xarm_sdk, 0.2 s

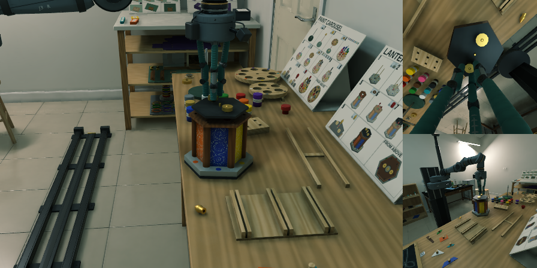R 692 199 1012, 0 0 -100, -7 -100 0, 25. Base. Camera 569 -766 1360, 9 90 -43, 100 -10 0
arm.set_servo_cartesian([692.2, 198.8, 1012.2, 179.9, 0.0, -3.7])
arm.set_gripper_position(163)
base.move(0.0, 0.0, 0.0)

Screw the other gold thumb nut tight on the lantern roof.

arm.set_servo_cartesian([692.2, 198.7, 1012.2, 179.9, 0.0, 19.8])
arm.set_gripper_position(263)
base.move(0.0, 0.1, 0.0)
